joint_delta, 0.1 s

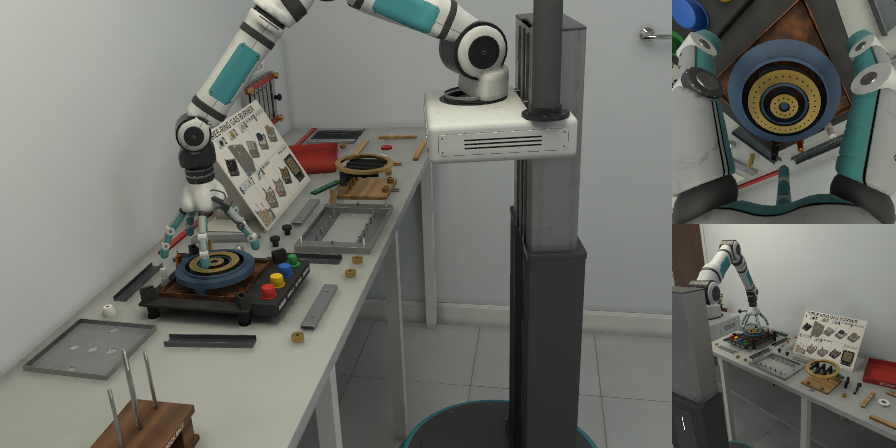R joints -17 53 86 0 41 29, 636 178 124, -1 -1 -100, 98 -20 0, 158, tips 0 -101 140, 96 -31 140, 59 81 140, -59 81 140, -96 -31 140. Torso joints 869. Base. Camera 202 1596 735, 11 -92 -37, -99 -8 -8

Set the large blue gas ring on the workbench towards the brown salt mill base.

R499512495503490498500t500500500i500501500m500500500r500500500l500500500 B500500500
